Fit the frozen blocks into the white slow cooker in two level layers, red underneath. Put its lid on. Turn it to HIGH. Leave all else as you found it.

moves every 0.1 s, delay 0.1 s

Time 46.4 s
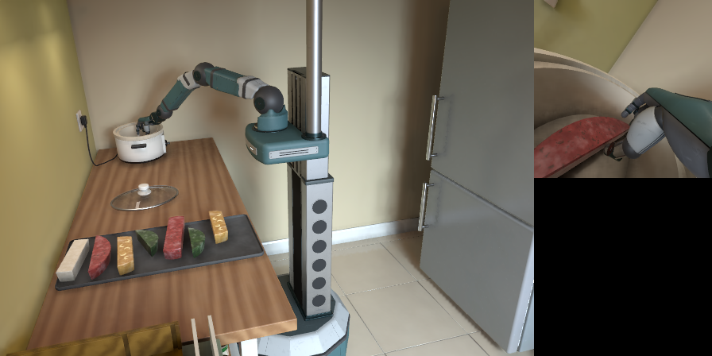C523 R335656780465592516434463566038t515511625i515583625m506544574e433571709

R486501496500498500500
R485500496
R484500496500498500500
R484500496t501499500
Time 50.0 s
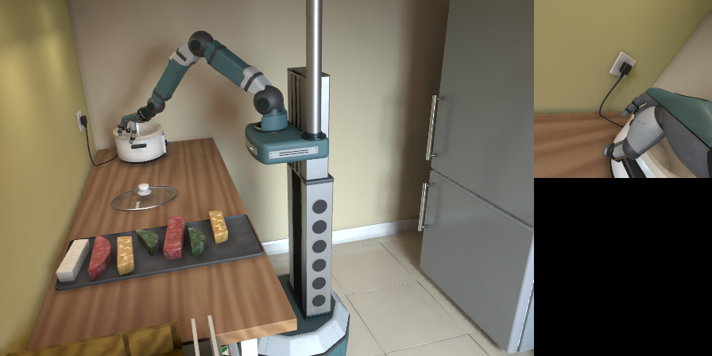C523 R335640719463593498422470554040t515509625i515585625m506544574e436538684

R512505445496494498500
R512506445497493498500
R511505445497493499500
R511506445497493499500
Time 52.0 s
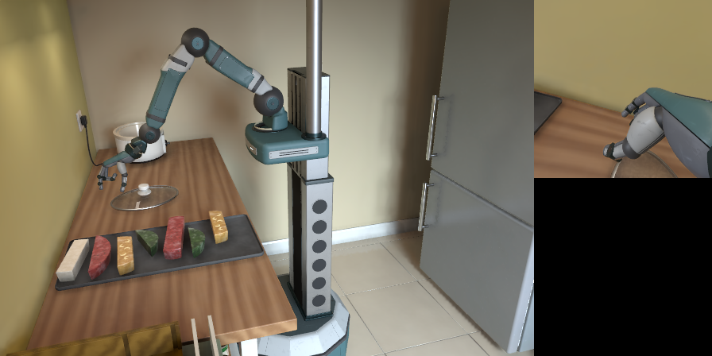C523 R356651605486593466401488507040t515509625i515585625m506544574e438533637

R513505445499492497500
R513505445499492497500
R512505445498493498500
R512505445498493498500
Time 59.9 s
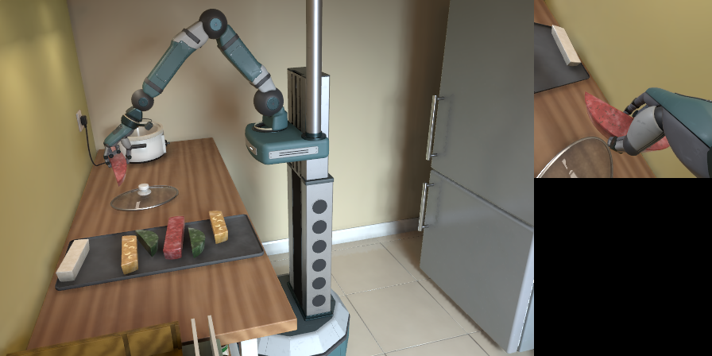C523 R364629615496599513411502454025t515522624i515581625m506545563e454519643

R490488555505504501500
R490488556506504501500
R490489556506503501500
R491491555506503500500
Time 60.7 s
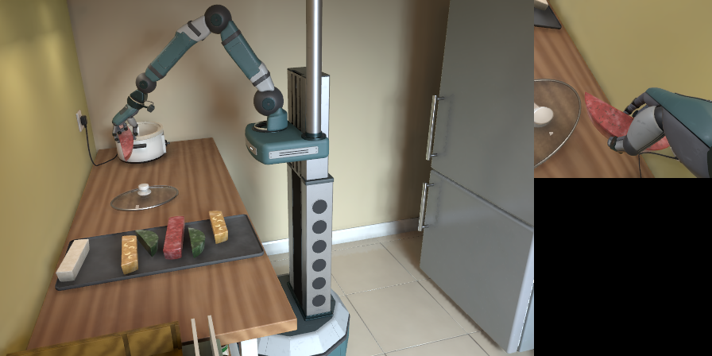C523 R358621661498596528407508464025t515522624i515581625m506545563e457516658

R491494556506503500500
R491495557505503500500
R491496556505503499500
R491497556505502499500
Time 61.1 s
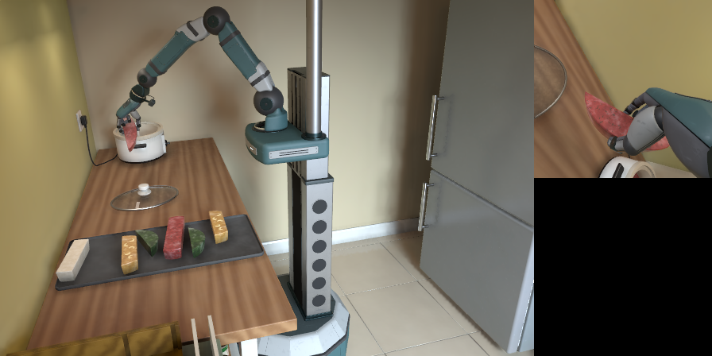C523 R356620682500594535406511468025t515523624i515581625m506545563e455517665

R491497556506502499500
R491497556505502499500
R492498556505502498500
R492499555505501498500
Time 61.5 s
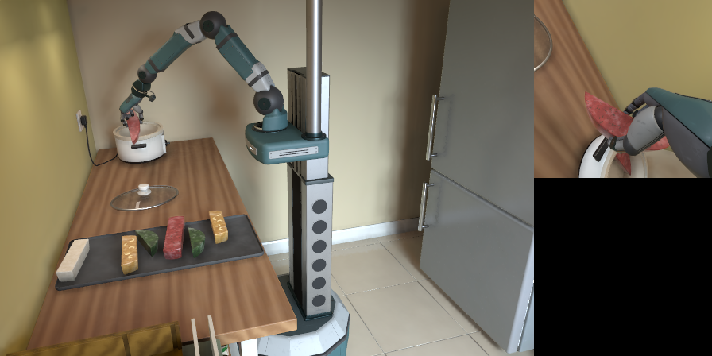C523 R352619709504591542405517473025t515523624i515581625m506545563e450521673

R491498555505500499500
R491498555505500499500
R492498555505500498500
R492498555505500498500
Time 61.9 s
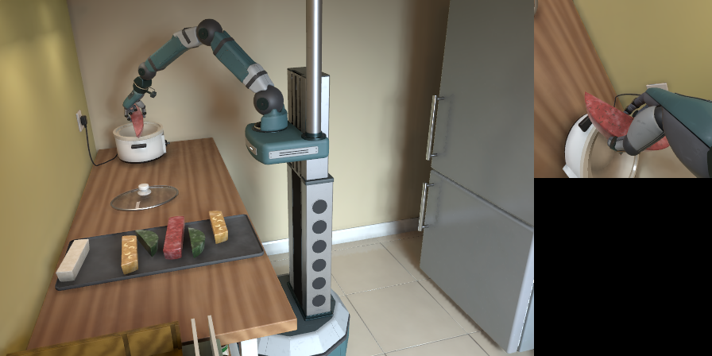C523 R349619733507587549406522475025t515523624i515581625m506545563e445528682

R491498555505500498500
R491498555505500498500
R492498553505499498500
R493498549504499498500
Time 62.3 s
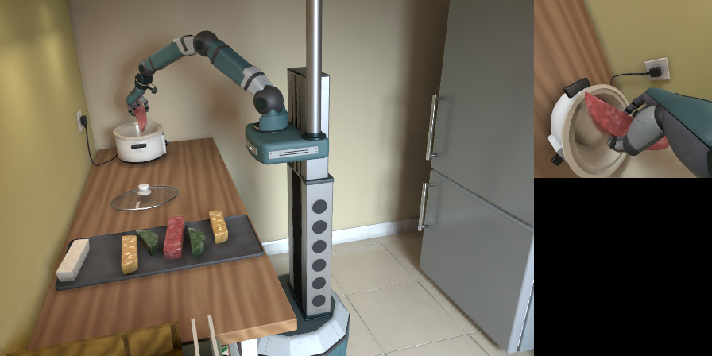C523 R346618757511584554407527476025t515523624i515581625m506545563e440539693

R494498542504499499500
R496498529503499499500
R498497516
R499497507
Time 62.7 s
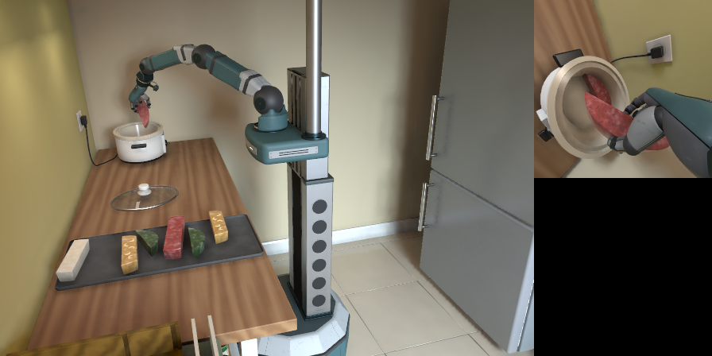C523 R345618772513581557408531476025t515523624i515581625m506545563e436552701

hold
R500499500
hold
R500501500
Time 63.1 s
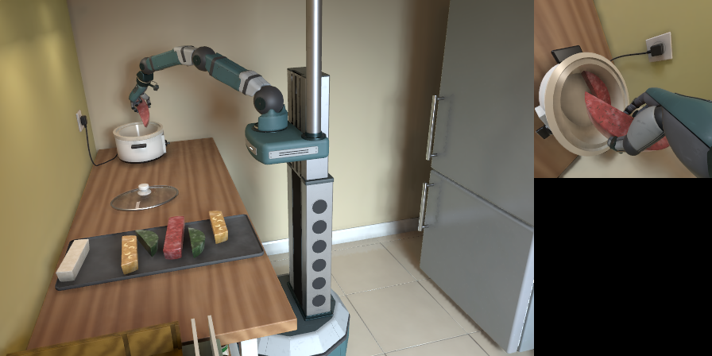C523 R344618773513581557408531476025t515523624i515581625m506545563e435554702

R499506502
R499515503500501501500
R500525502
R500532501
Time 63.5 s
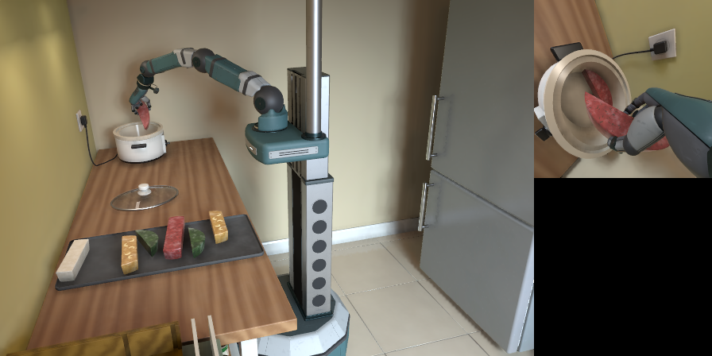C523 R344623774513581557408530477025t515523624i515581625m506545563e435556703

R500535500
R500536500
R500534499
R500531499
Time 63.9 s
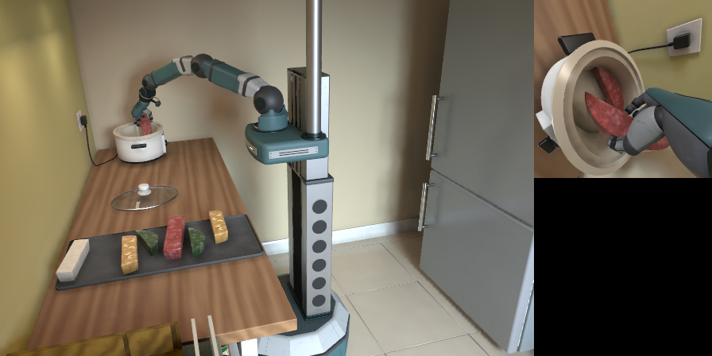C523 R344638775513581557408531477025t515523624i515581625m506545563e433562704

R500524499
R500518499
R500515498t503525492
R501515498
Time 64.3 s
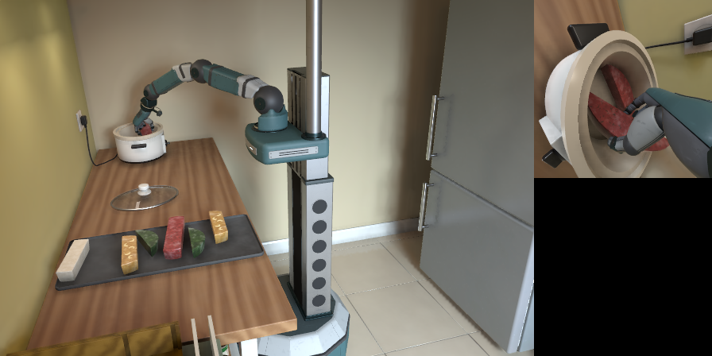C523 R344649774513581557407530477025t515523624i515581625m506545563e432567705

R501515498
R501516498
R500515498
R500514498
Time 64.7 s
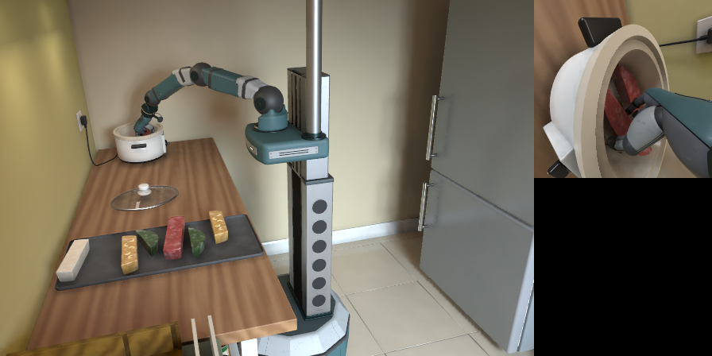C523 R344656774513581557407530477025t517523624i515581625m506545563e431570706

R501512498
R501509499
hold
R500501500500499500500t500515497i501484498
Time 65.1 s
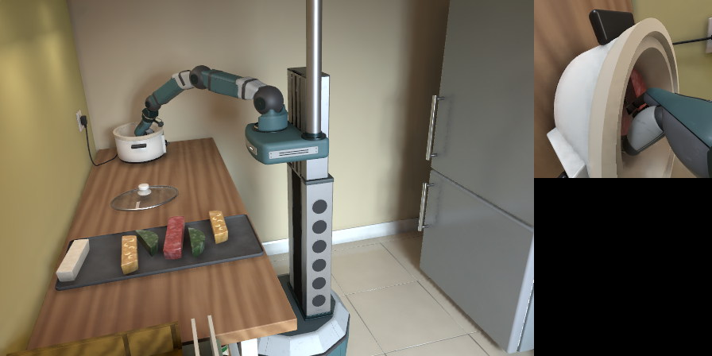C523 R344661773512581557407530477025t517523624i515581625m506545563e430573706

Rt500503500i500497500
R501499500500500500500t500498500i500502500
Rt500497500i500504500
Rt499492500i500505500m500500502
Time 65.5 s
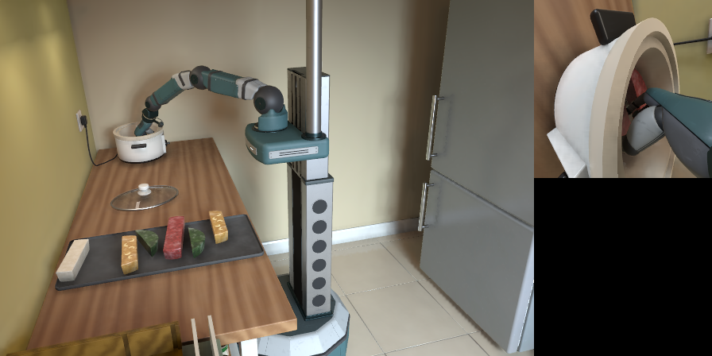C523 R344661773512581557408531477028t517521624i515583625m506545563e430574706

R500500500t498489500i500505500m500499506
hold
Rt499496500i500498500m500500506
Ri500494500m500500506
